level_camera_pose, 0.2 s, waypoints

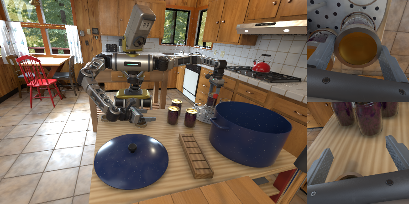R -2 410 741, 83 26 49, 51 0 -86, 88. L 445 357 994, -1 100 0, -13 0 99, 70. Base. Camera 482, 2 41 91, 100 -5 0
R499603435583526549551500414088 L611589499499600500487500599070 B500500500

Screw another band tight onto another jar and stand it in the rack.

L611593499499600500487500599058
